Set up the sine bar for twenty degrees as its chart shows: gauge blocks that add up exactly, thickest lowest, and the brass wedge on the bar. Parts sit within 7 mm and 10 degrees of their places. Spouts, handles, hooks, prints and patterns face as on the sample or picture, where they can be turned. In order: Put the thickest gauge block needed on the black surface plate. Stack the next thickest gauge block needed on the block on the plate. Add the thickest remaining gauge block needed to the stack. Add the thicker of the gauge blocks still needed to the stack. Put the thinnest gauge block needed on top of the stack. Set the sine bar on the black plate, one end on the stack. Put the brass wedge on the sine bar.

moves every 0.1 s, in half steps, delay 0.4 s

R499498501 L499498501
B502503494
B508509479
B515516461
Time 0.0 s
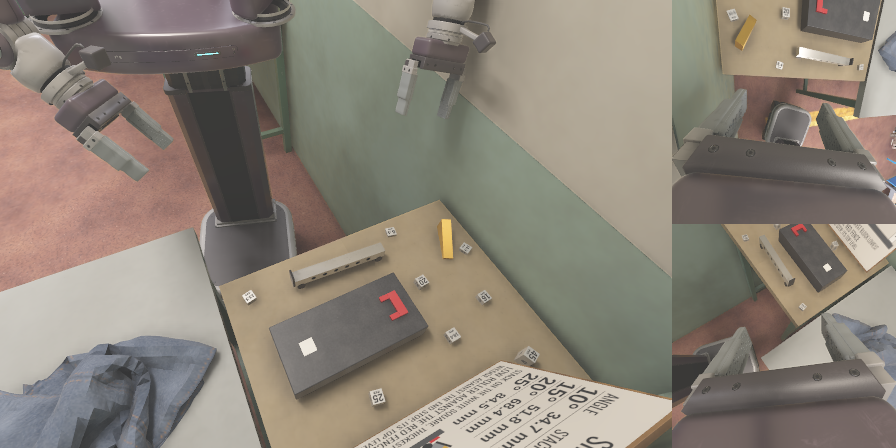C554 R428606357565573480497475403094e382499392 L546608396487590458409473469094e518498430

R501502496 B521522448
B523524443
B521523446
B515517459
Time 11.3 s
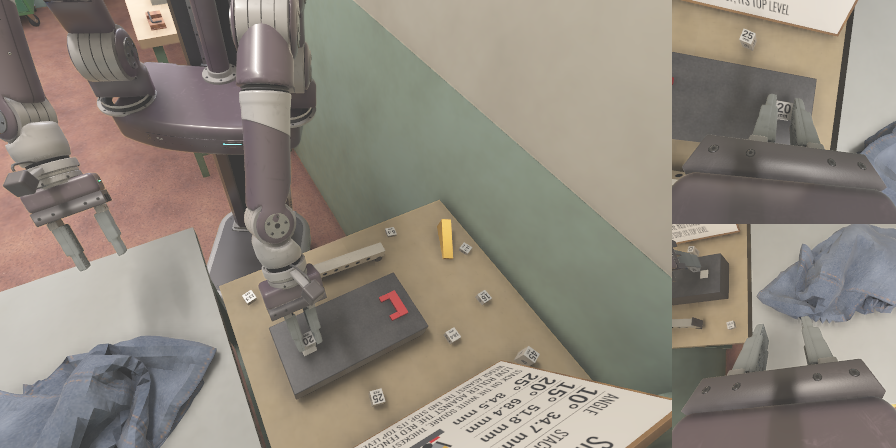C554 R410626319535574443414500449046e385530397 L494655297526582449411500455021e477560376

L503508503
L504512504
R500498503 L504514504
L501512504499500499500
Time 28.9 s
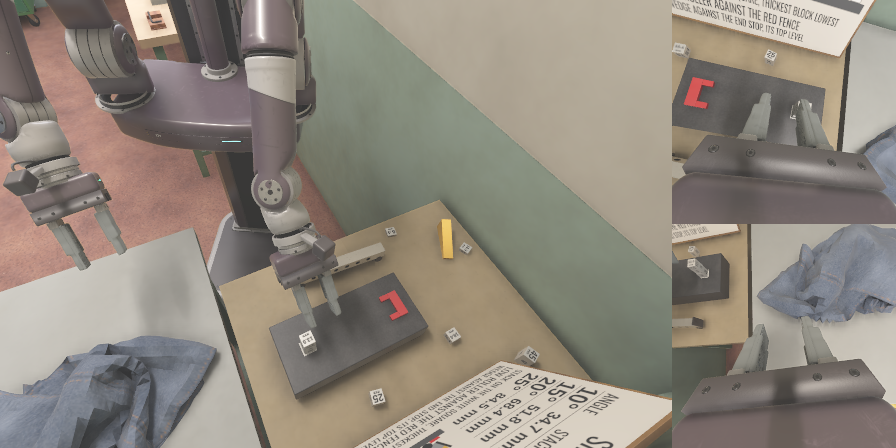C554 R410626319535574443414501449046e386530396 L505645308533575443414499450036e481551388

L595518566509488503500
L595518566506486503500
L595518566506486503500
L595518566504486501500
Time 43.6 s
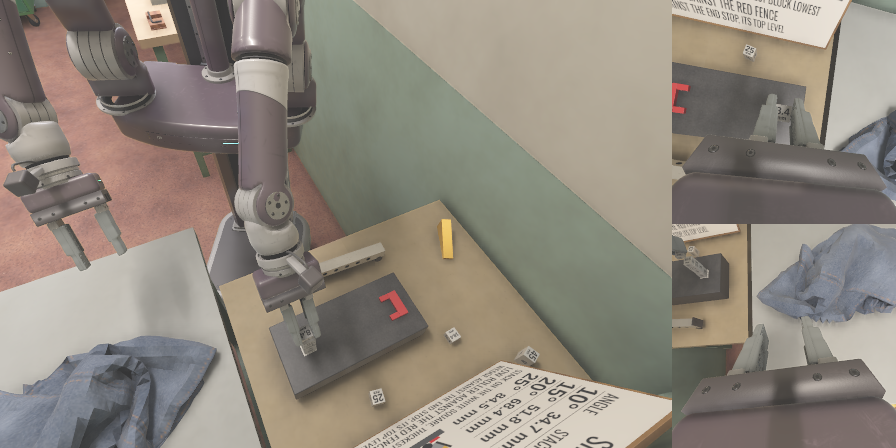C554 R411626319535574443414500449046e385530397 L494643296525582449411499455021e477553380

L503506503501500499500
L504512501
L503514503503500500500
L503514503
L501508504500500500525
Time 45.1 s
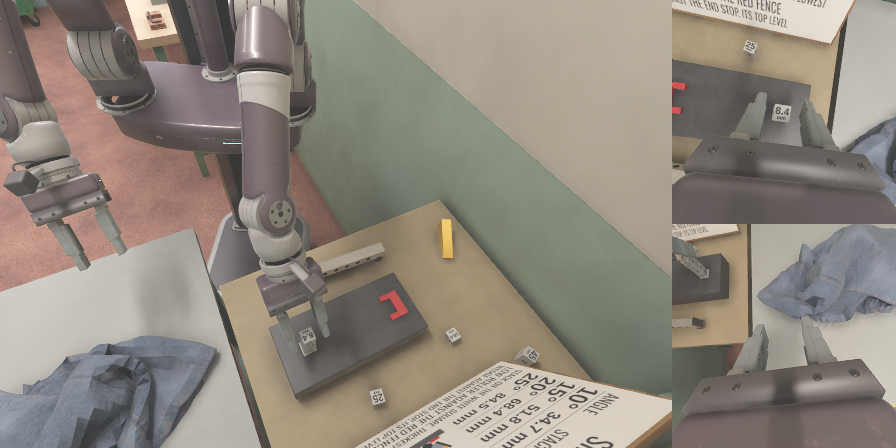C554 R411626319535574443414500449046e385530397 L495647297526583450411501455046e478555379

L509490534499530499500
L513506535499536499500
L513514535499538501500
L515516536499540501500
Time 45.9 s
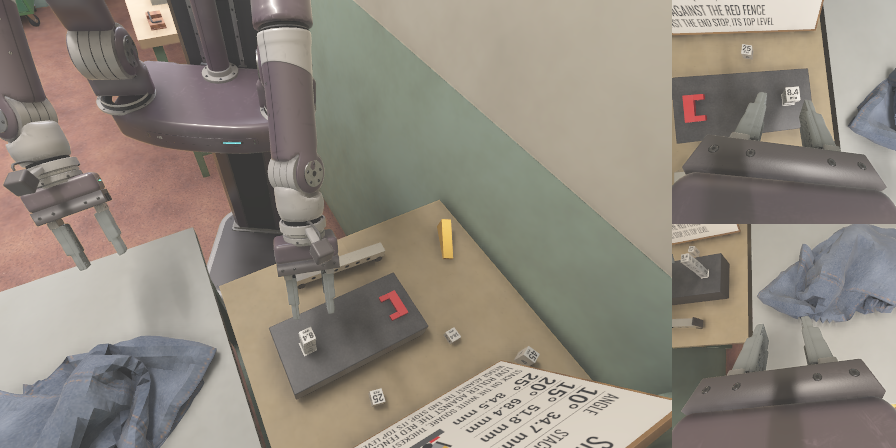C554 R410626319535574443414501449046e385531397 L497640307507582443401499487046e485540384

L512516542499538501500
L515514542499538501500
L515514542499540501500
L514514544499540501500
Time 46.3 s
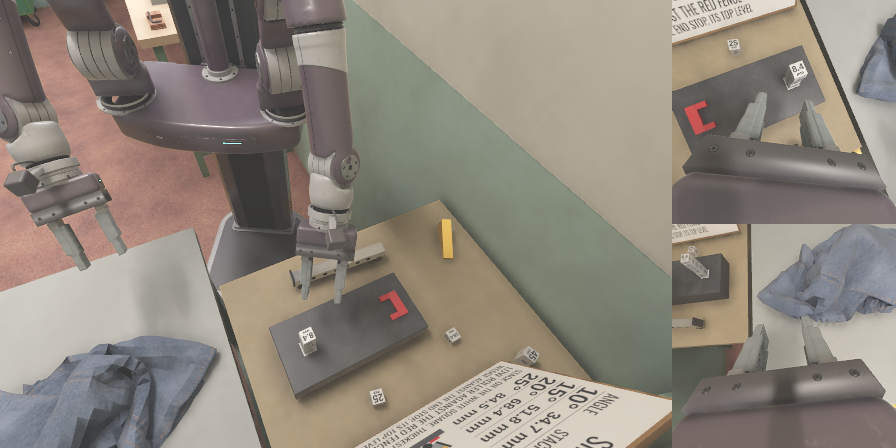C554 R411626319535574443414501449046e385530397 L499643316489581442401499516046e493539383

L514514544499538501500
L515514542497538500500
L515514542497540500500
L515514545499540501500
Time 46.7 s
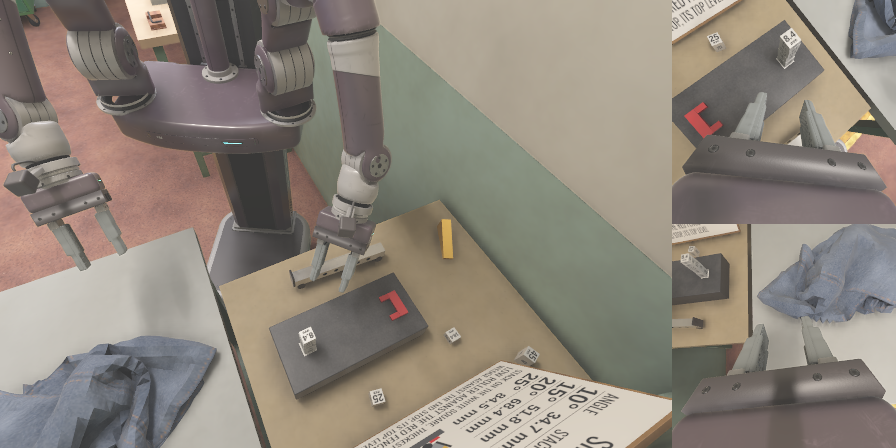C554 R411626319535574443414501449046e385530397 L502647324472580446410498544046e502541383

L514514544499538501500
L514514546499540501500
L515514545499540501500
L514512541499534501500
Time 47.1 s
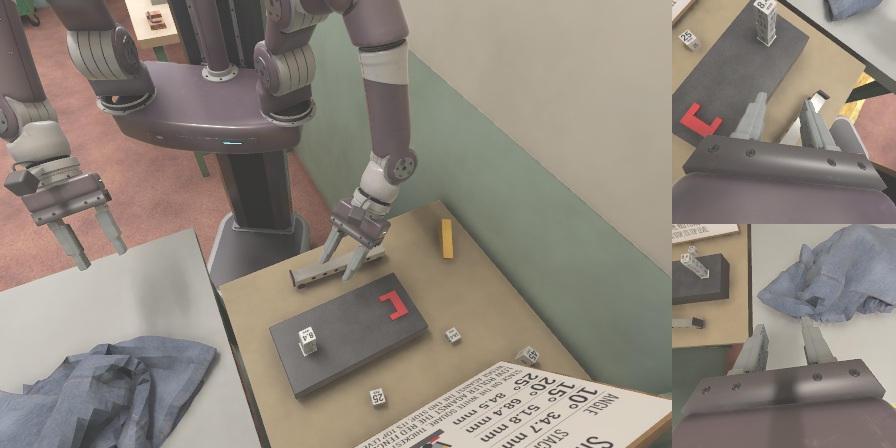C554 R411626319535574443414501449046e385531397 L505650333457578455426499568046e511544383

L511510535500530500500
L506506525500522500500
L505502515499512499500
L500500508500506500500
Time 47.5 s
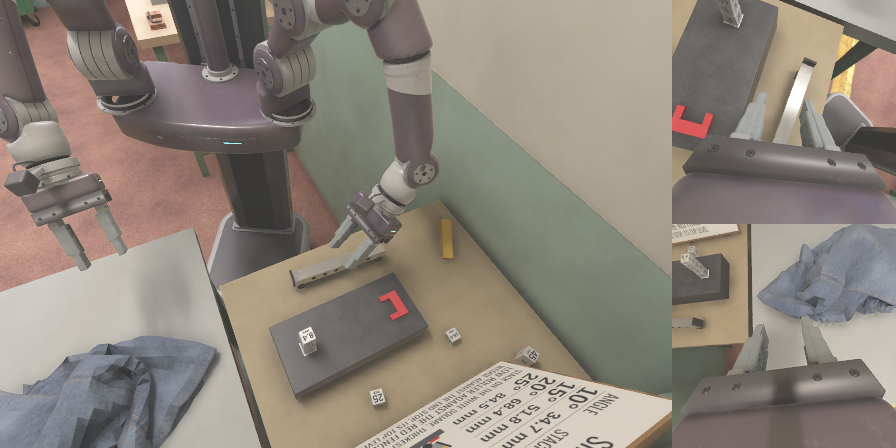C554 R411626319535574443414500449046e385531397 L509653342445577468448499586046e518549383

L499498504500502500500
hold
L499498501
L497500500
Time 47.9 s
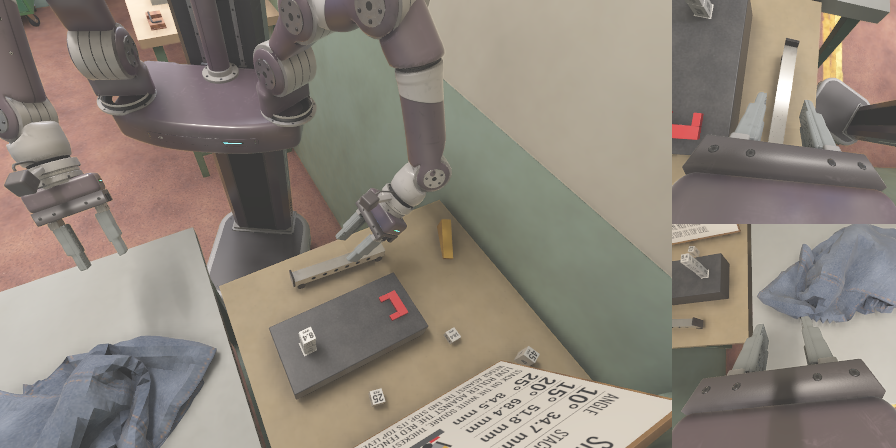C554 R411626319535574443414500449046e385531397 L510654346441577475461500592046e520550383

L494504500
L490512499
L486526495
L480536492
L481540493
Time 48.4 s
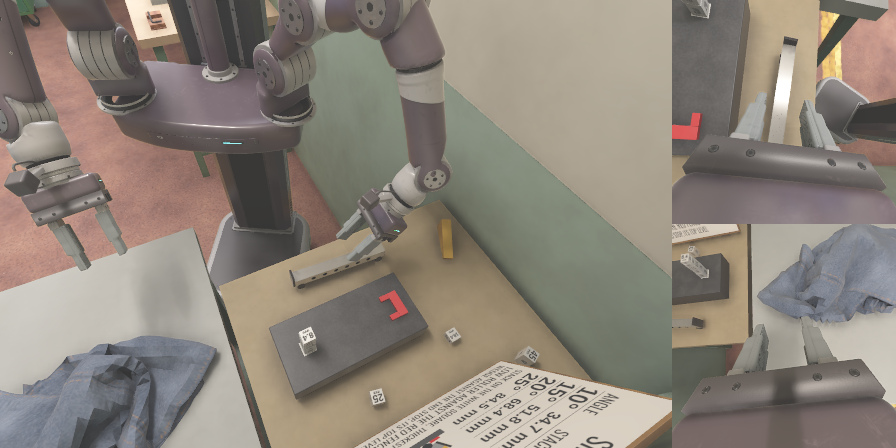C554 R411626319535574443414500449046e386531397 L510655346441577475461499592046e520551383

L484538496
L487530499
L492518500
L496508499
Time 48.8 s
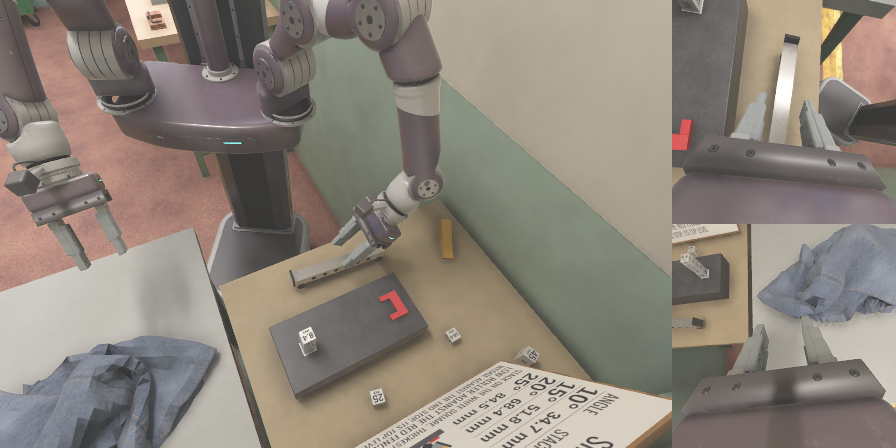C554 R411626319535574443414500449046e385531397 L507661344441577476461499592046e521556379

hold
hold
L499498504500500500460
L499498504500500500460
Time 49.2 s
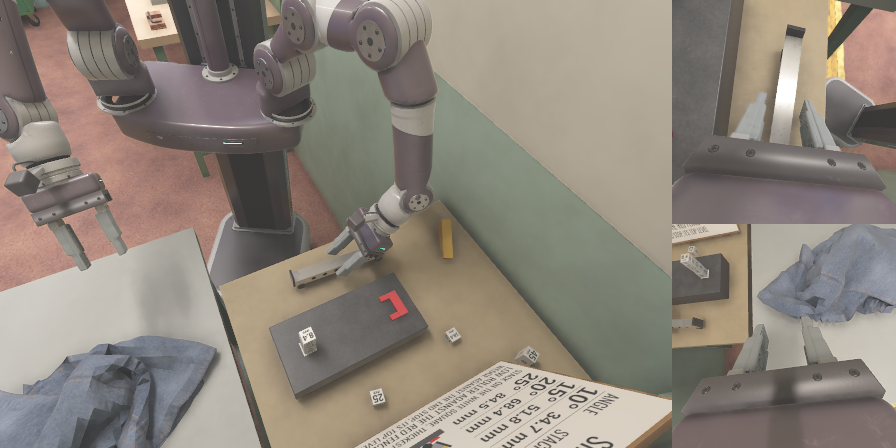C554 R411626319535574443414500449046e385530397 L505667344441577476461499592046e521560377

L499496501500500500466
hold
hold
hold
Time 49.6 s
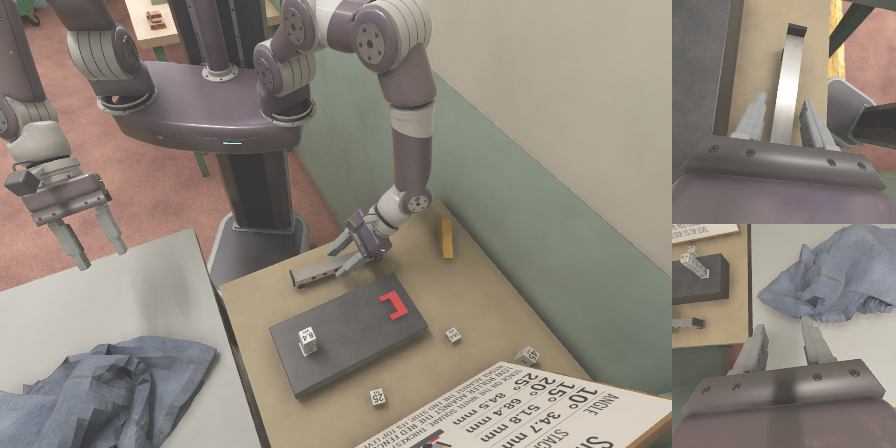C554 R411626319535574443414500449046e385530397 L505667344441577476461499592024e521560377

L499486501499498499500
L499470501499494499500
L500442500500490500500
L501418499500484500500
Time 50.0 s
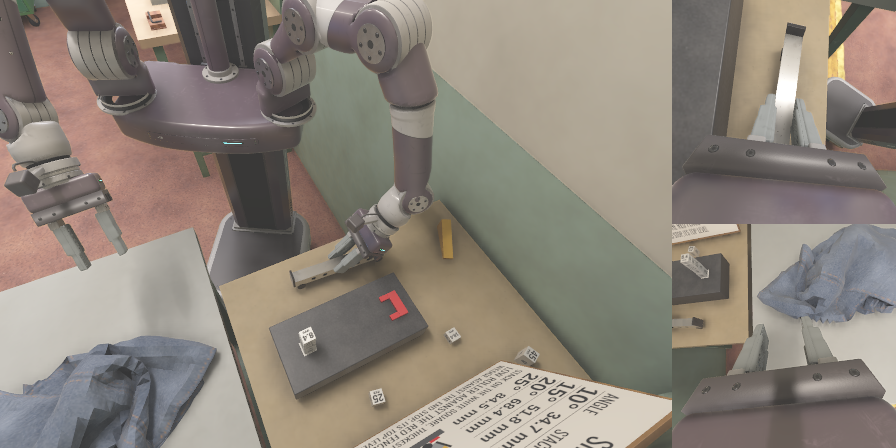C554 R411626319535574443414500449046e386531397 L505667343441577476461499592024e521560377

L503408494501476499500
L503412489503468500500
L503434486503466500500
L504458482503464500500
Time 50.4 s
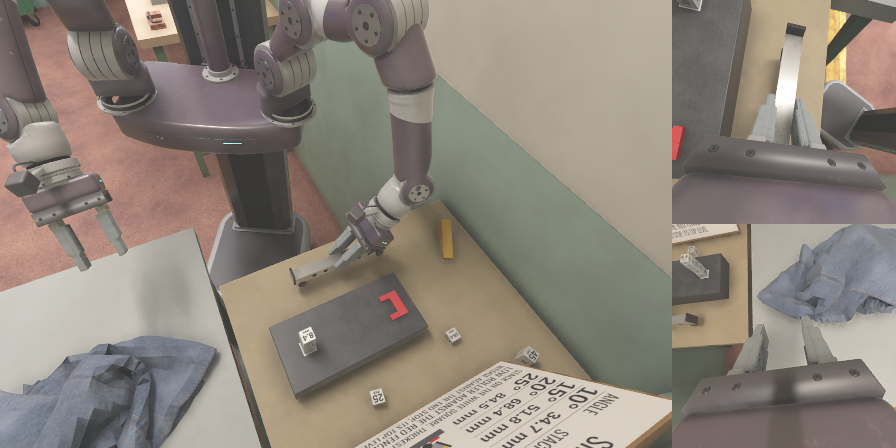C554 R411626319535574443414500449046e385530397 L505658343443577471454499589024e517551381

L504476482503462500500
L505486483504462499500
L504488484504462499500
L504488484504462499500
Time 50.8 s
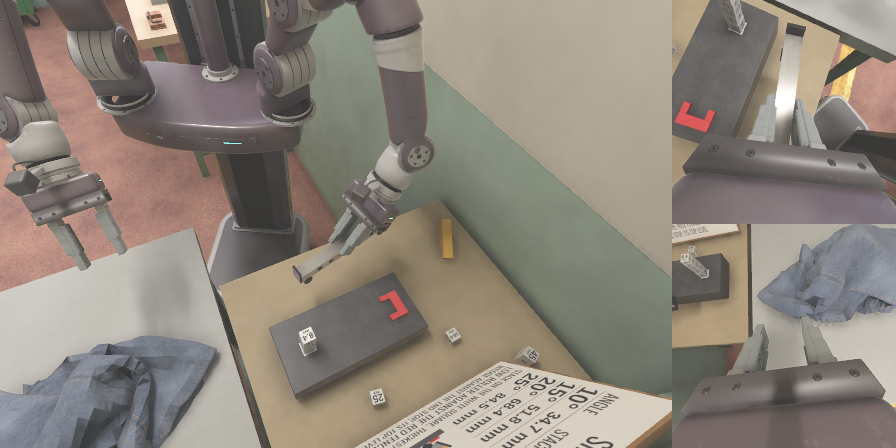C554 R411626319535574443414500449046e385530397 L506644340453579460433498574024e510540388

L504488484503462500500
L504488484503462500500
L504488484504462499500
L504488484504462499500
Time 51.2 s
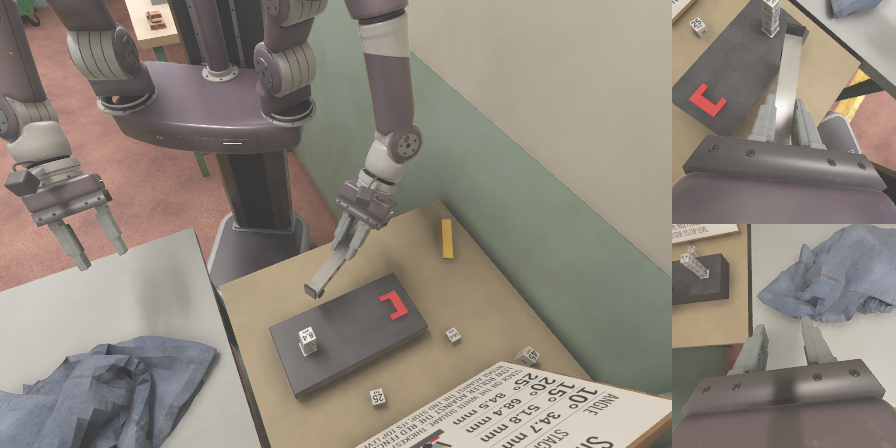C554 R411626319535574443414500449046e385530397 L508643336468581451414497551024e504537390

L504490484503462500500
L504488487503464500500
L504488487504464499500
L504488487504462499500
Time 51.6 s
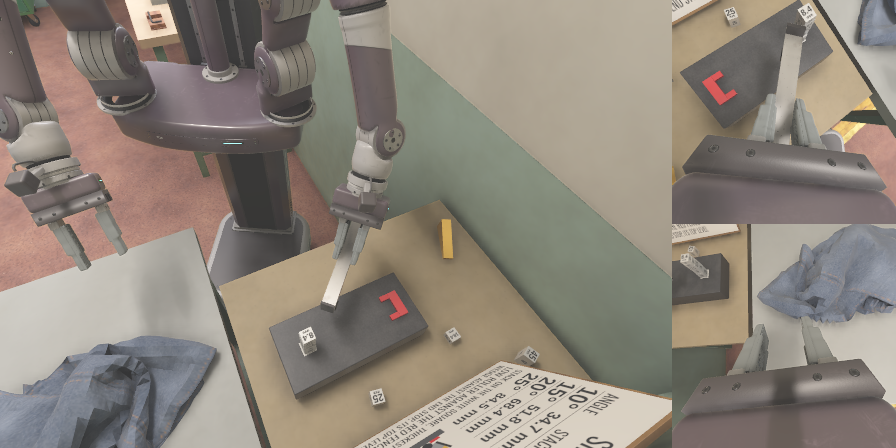C554 R411626319535574443414500449046e386530397 L509642332484583447403496524024e499535391

L504488487503462500500
L504488487503462500500
L504490487503462500500
L503488486503462500500
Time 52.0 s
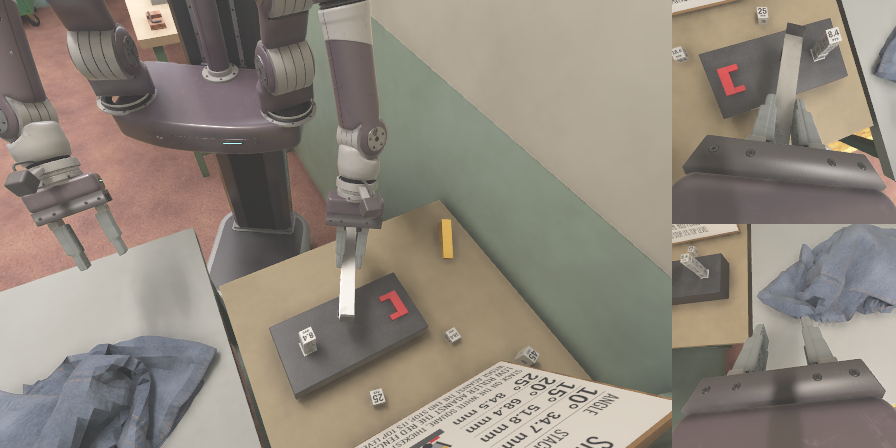C554 R411626319535574443414500449046e385530397 L511641328500585448400497495024e494534391

L503488489501462501500
L501488490501464501500
L503488489501462501500
Re500498500 L503490489503462503500e487514490
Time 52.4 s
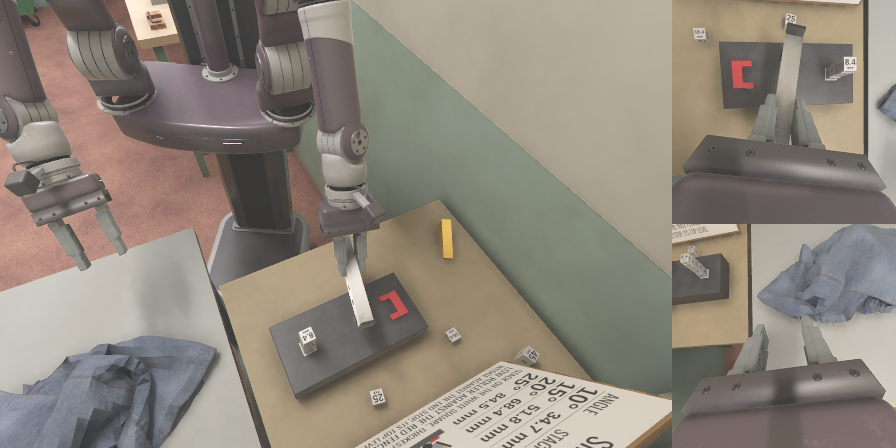C554 R411626319535574443414500449046e385530397 L512640325515587452406498466024e489534390

L501490490501462504500e487512490
L501488490501462504500
L503488489500462503500
L503488489500462503500
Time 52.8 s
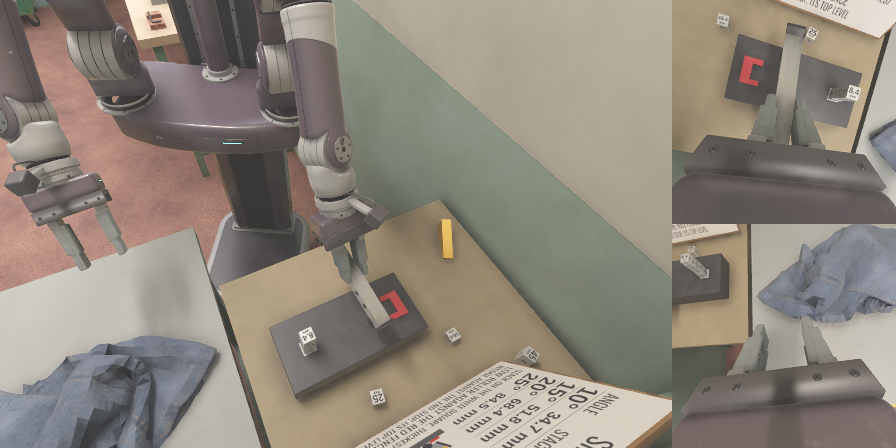C554 R411626319535574443414500449046e385530397 L514639322526588461419498441024e486536389

L501490490500462503500
L500490489501464504500
L501490490500462506500
L501488490499462504500
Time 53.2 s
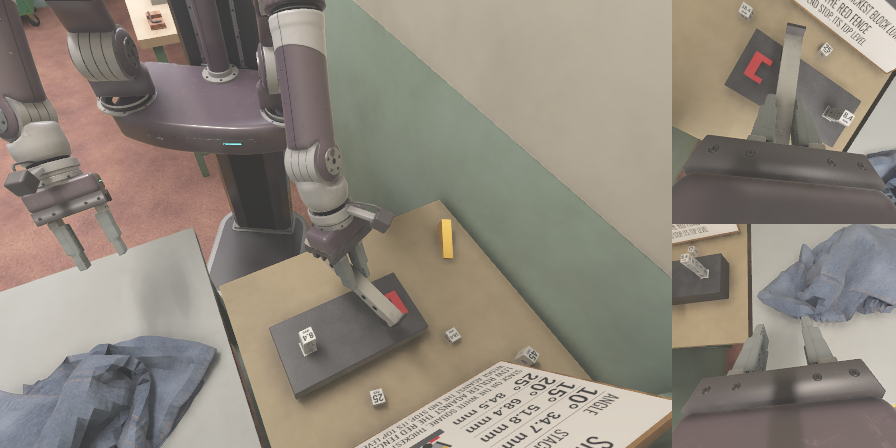C554 R411626319535574443414500449046e385530397 L515638320534589471440497420024e484538385

L500488492500462503500
L498488490501462504500
L498490490500462506500
L500490489499464504500
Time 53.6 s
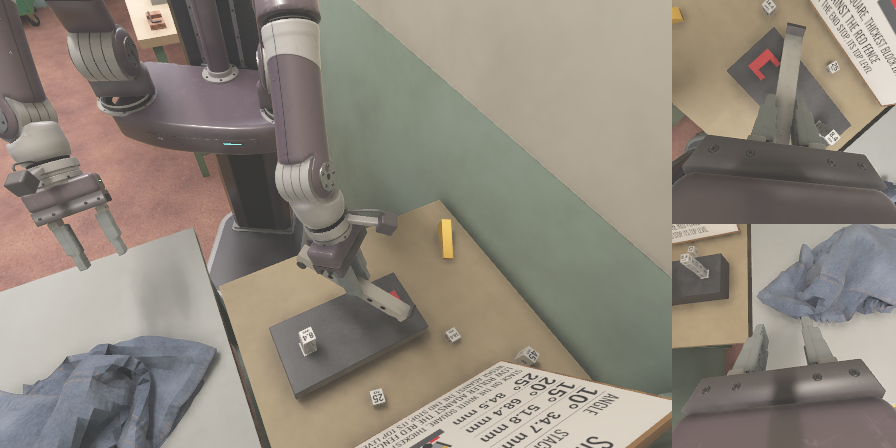C554 R411626319535574443414500449046e385530397 L515637317538591483465497406024e484541379

L501490490500462503500
L501490490500462503500
L498490490500462503500
L498490490501462504500
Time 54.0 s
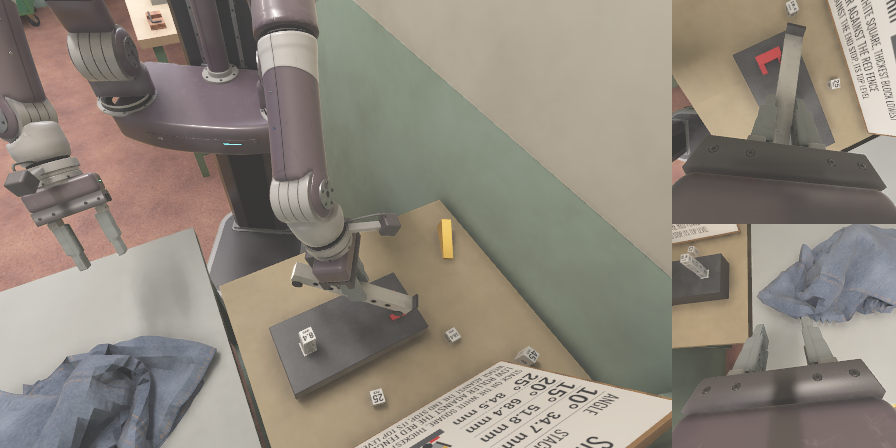C554 R411626319535574443414500449046e385530397 L515636315538592495493497400024e484544374

L498490490500462506500
L498490490499464504500
L498494493500472503500
L499498496500480500500
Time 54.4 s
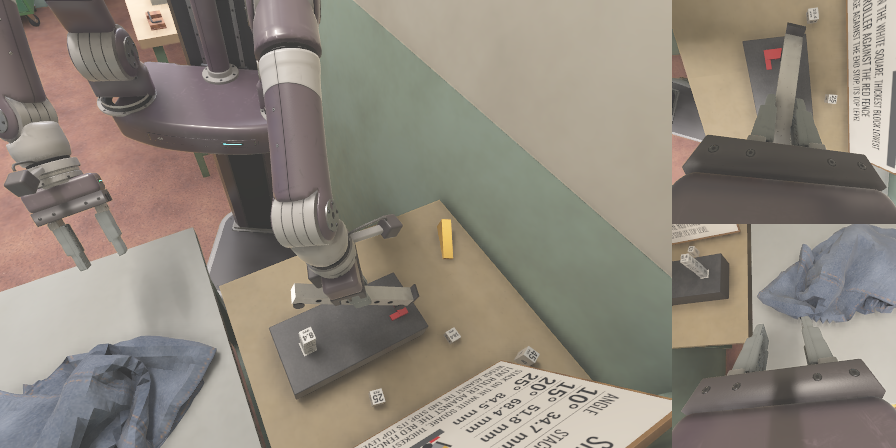C554 R411626319535574443414500449046e385530397 L515635312535593507523499403024e485549367

L499508499500488500500
L497514500500494500500
hold
L497498503
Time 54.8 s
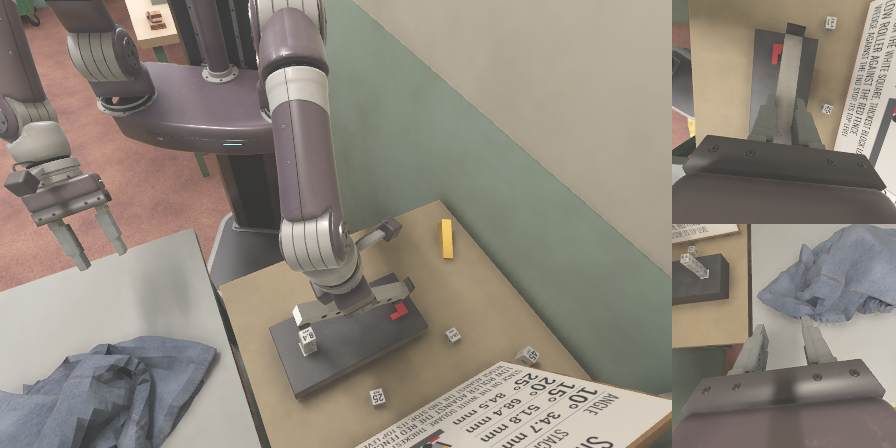C554 R411626319535574443414500449046e385530397 L516635310530594515543501410024e487553363

hold
hold
hold
hold
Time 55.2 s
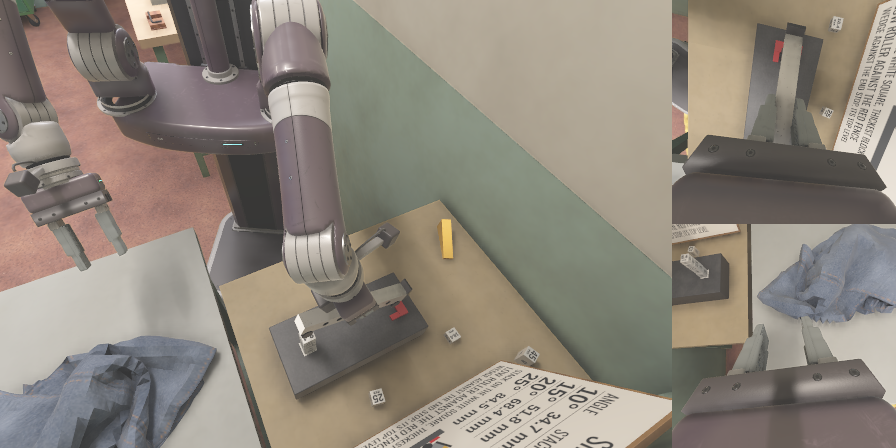C554 R411626319535574443414500449046e385530397 L515638309530594516546501411024e487555362

hold
L497492503
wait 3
L497498503
L499506504
L500516506
L501524504500502500500
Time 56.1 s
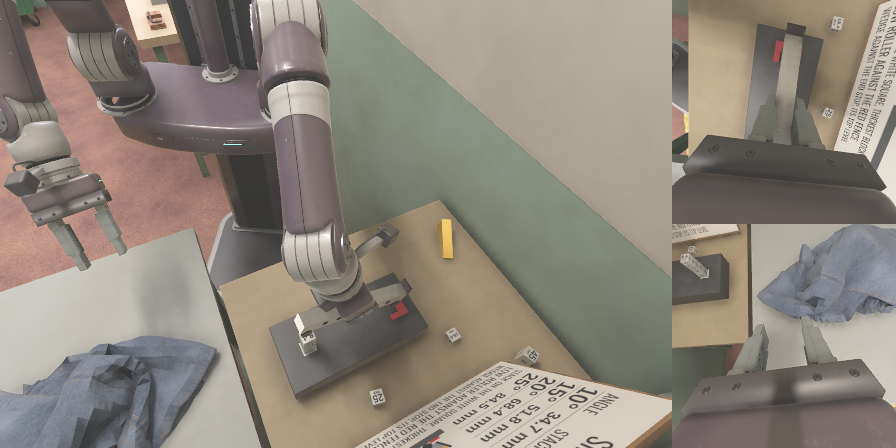C554 R411626319535574443414500449046e385530397 L515638310530594516546501411024e487555362

L500528506
L500528506500502500500
L500520506
L500512503
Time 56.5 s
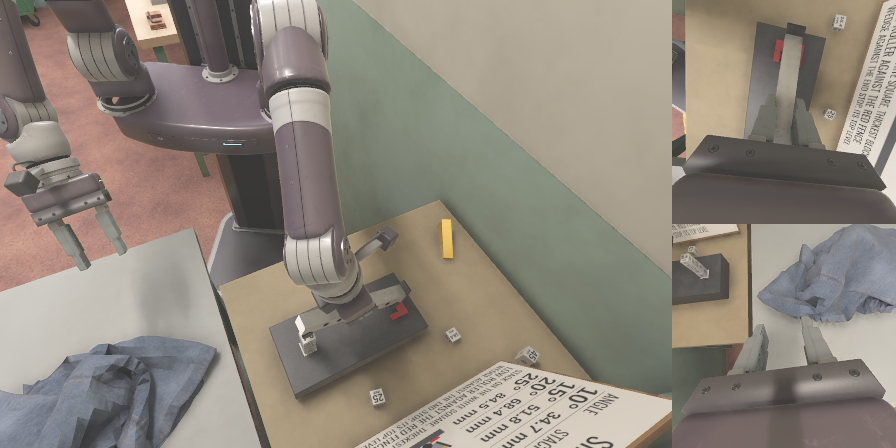C554 R411626319535574443414500449046e385530397 L516642310530594516545501411024e487557361

L499504504
L499504504500500500522
hold
L499500501
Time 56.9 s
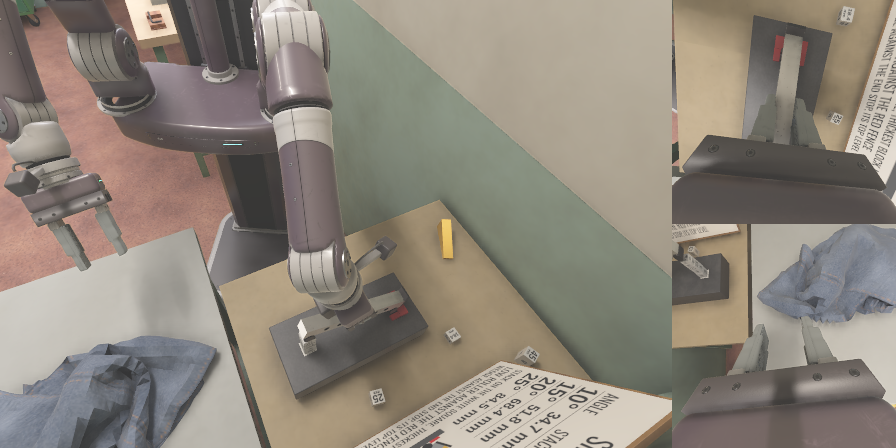C554 R411626319535574443414500449046e385530397 L516648311530594516545501410024e488559360

hold
hold
hold
L499498504
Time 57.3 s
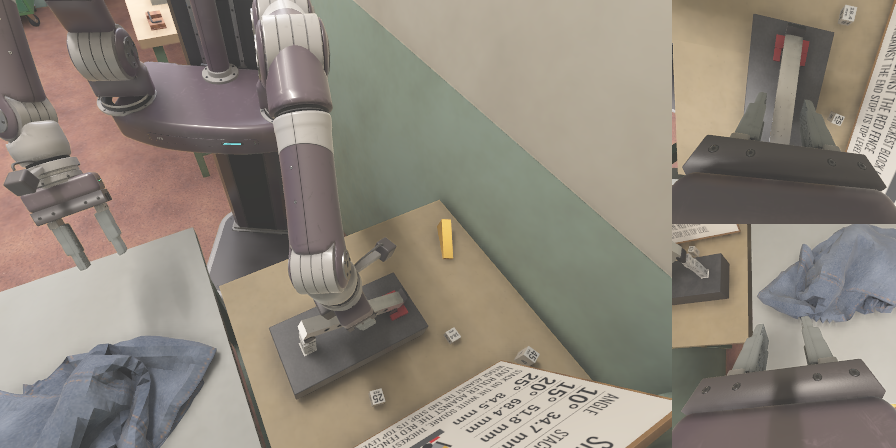C554 R410626319535574443414500449046e385530397 L516649311530594516545501410046e488560359

hold
hold
L497486500
L497474503499498499500
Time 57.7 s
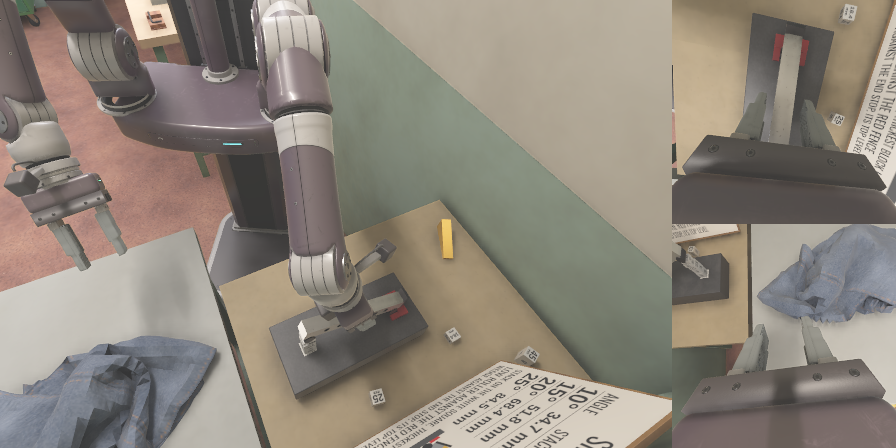C554 R411626319535574443414500449046e385530397 L516649311530594516545501410046e488560359

L504460510501494499500
L515454520506488497500
L532472536508480494500
L551496551511472491500
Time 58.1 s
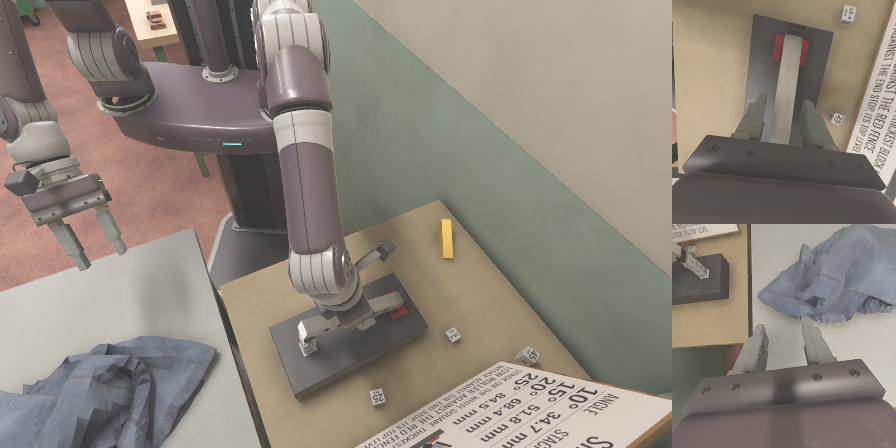C554 R411626319535574443414500449046e385530397 L516647311530594516545501411046e488558360

L561512561514468491500
L566518564515466490500
L568520568517464488500
L568518568517464488500
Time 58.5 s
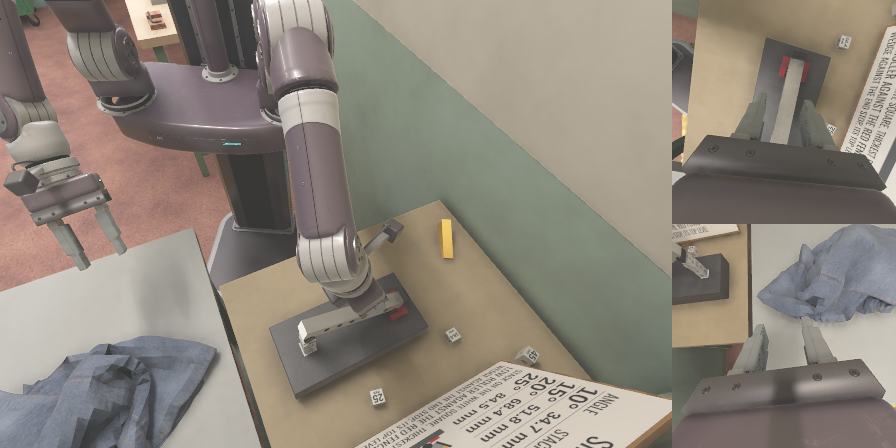C554 R410626319535574443414501449046e385530397 L522642317531592525557503418046e490556362

L566518567515466490500
L566518567515466490500
L564516567515466490500
L562516565515466490500
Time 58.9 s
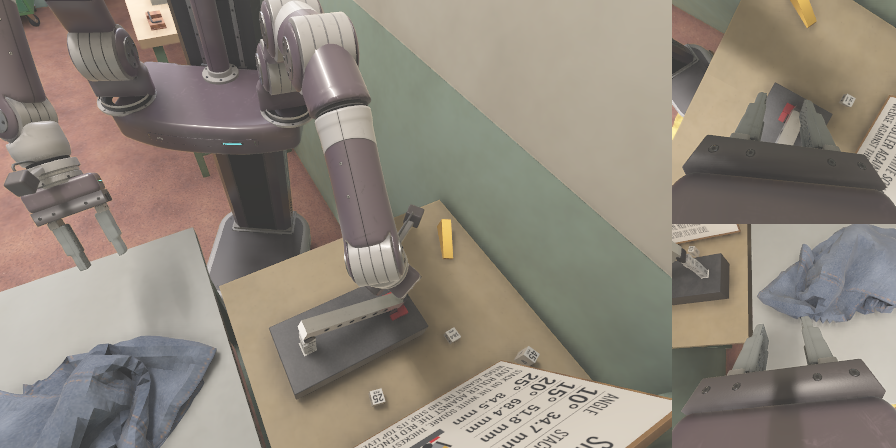C554 R411626319535574443414500449046e385530397 L536646331528586543576507436046e499561361

L563516564515466490500
L562518565517464488500
L562518565517464488500
L561516564514468488500
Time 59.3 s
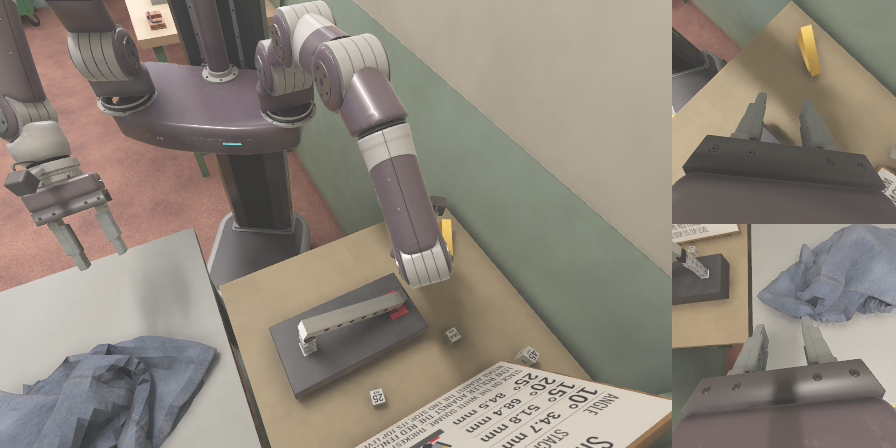C554 R411626319535574443414500449046e385530397 L550650345520578559590508458046e510569361

L555516558513470490500
L545512549511474491500
L530508535510482493500
L517504522507490496500
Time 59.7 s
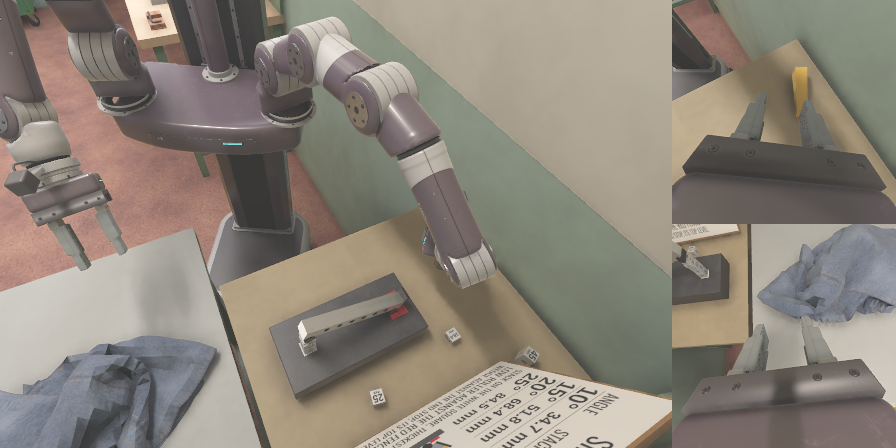C554 R411626319535574443414500449046e385530397 L563654358509570571598505483046e522580363

L507500513
hold
hold
hold
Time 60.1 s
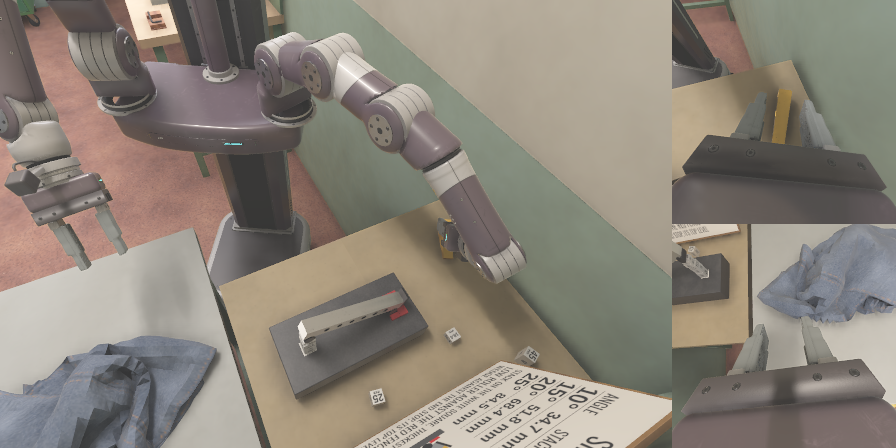C554 R411626319535574443414500449046e385530397 L571656366501564577600501498046e529589366

L497504503
L497512506
L497524509
L497534511
L497538514
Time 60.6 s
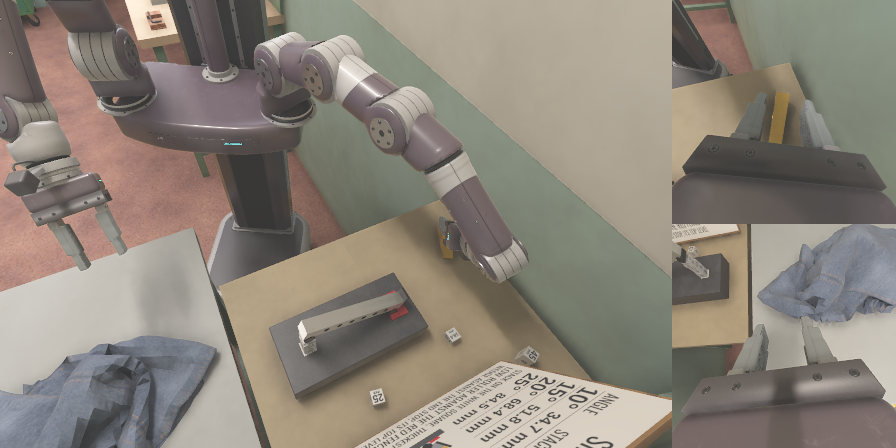C554 R411626319535574443414500449046e385530397 L571657366501564577600501498046e529589366

L499534516
L499526513
L497516509
L499506504
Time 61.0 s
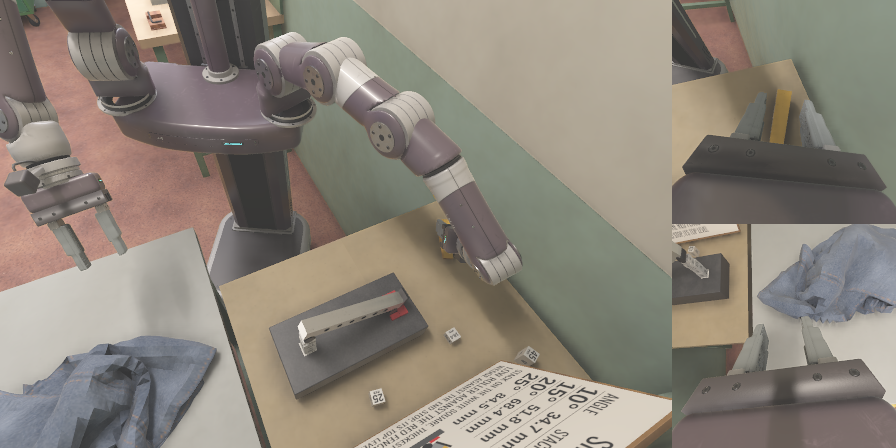C554 R411626319535574443414500449046e385530397 L571663368501564577600501498046e529593366

hold
L499498501
L499498501500498500460
L499498501500498500460
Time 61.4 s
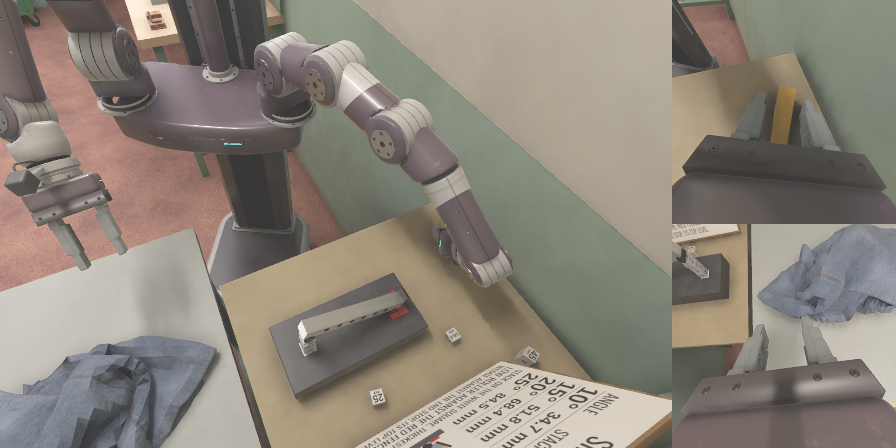C554 R411626319535574443414500449046e385530397 L571668370501564577600501498046e530595366

L499498501499500499476
hold
hold
hold
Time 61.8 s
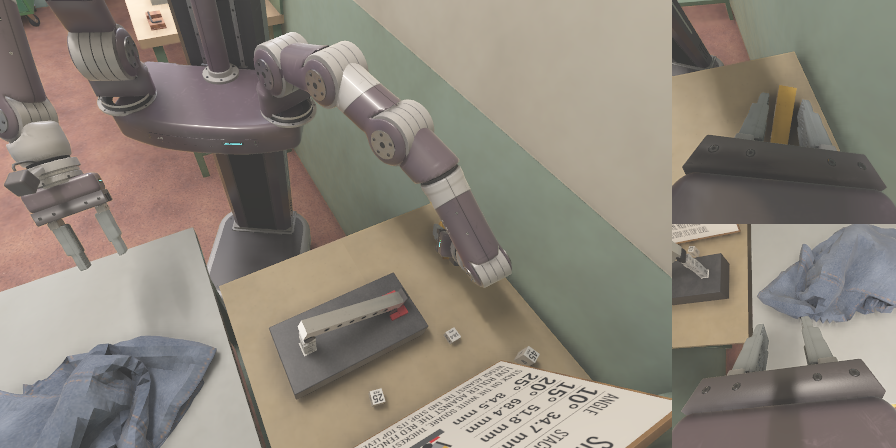C554 R411626319535574443414500449046e385530397 L571668370500564577600501499022e530596366

hold
hold
L499486501
L499472501497502500500
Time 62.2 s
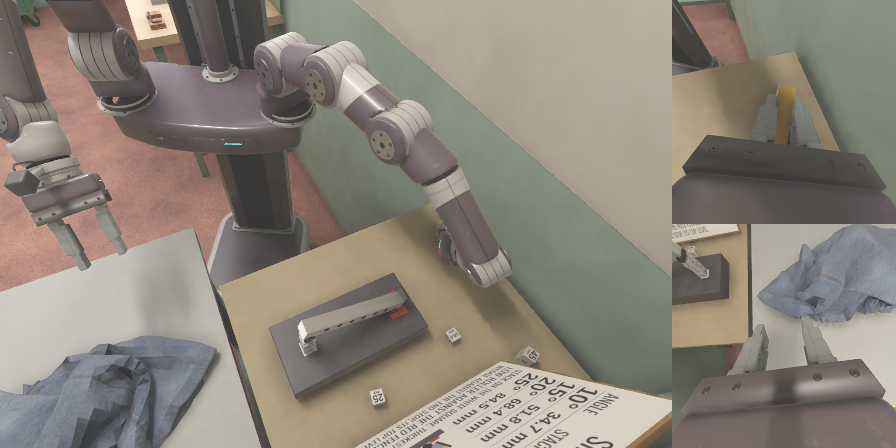C554 R411626319535574443414500449046e385530397 L571668370501564577600500499022e530595366

L497446497497508500500
L490424490496514501500
L477418472494522503500
L464426457493530504500
L454446444492534506500
L451462439490536507500
